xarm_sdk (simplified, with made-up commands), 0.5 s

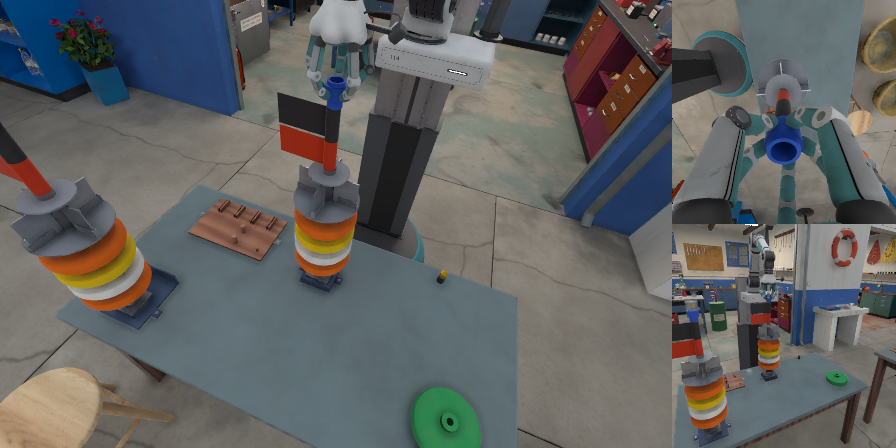R 590 -75 643, 1 -1 -100, 49 -87 1, 35, tips 0 -26 146, 22 -13 144, 15 20 145, -10 24 145, -25 -5 145. Base. Camera 1147 122 913, -65 -19 -74, -37 93 8
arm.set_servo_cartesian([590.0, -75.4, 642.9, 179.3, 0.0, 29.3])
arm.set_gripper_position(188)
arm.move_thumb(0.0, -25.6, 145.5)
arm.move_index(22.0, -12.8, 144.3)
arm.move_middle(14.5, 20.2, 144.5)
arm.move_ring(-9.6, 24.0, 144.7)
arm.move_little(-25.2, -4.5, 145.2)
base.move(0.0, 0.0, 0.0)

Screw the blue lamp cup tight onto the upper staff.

arm.set_servo_cartesian([589.2, -75.5, 643.0, 179.2, 0.0, 27.2])
arm.set_gripper_position(198)
arm.move_thumb(0.0, -26.6, 145.5)
arm.move_index(22.4, -12.3, 144.4)
arm.move_middle(14.3, 20.8, 144.7)
arm.move_ring(-10.1, 24.4, 144.7)
arm.move_little(-26.2, -4.9, 145.5)
base.move(0.2, 0.1, 0.0)
